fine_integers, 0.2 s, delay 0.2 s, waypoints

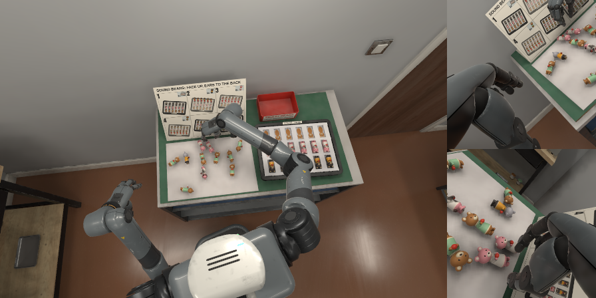R 611 -145 962, 1 1 -100, 27 96 1, 19, tips 17 22 124, 26 71 125, 6 44 75, -13 40 67. L 420 249 1111, 0 -1 -100, -89 45 0, 96, tips 17 13 122, 29 -106 123, 6 -107 125, -18 -107 121. Base. Camera 129 -19 2093, 33 -13 -93, -39 -92 -1
61124,-14487,96206,4233,31086,101,1885,1663,2193,12366,2569,7080,12483,560,4377,7530,-1311,4040,6710,41975,24945,111100,16499,-26672,74,9600,1694,1269,12195,2906,-10602,12347,560,-10693,12458,-1799,-10700,12100,0,0,0

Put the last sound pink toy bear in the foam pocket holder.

56903,-12776,93783,3126,31213,103,1938,1670,2135,12368,2553,7114,12481,560,4401,7500,-1314,4047,6710,42006,24853,111160,16737,-26594,36,9600,1694,1266,12196,2906,-10599,12349,560,-10691,12459,-1799,-10701,12099,28,-11,-5
